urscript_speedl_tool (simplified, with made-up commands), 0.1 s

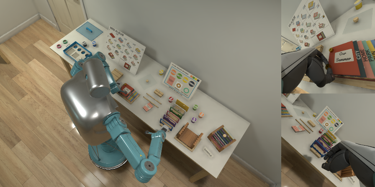R 172 1466 487, 0 100 0, 61 0 79, 11, tips 15 33 125, 22 60 126, 4 60 125. L -166 1608 933, 0 100 0, -7 0 -100, 5, tips 18 -32 106, 18 -60 107, 6 -45 64. Base. Camera 2438, 1 87 49, 100 -1 0

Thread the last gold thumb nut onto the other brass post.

right: speedl(in_tool([0.000, 0.000, 0.000, 0.00, 0.00, 0.00]), a=5)
right: rq_move(224)
right: set_thumb([0.000, 0.000, 0.000])
right: set_index([0.000, 0.000, 0.000])
right: set_middle([0.000, 0.000, 0.000])
left: speedl(in_tool([0.009, 0.006, 0.002, 0.00, 0.00, 0.00]), a=5)
left: rq_move(255)
left: set_thumb([-0.009, -0.023, 0.002])
left: set_index([0.001, 0.012, -0.007])
left: set_middle([0.000, 0.000, 0.000])
set_base([0.000, 0.000, 0.00])
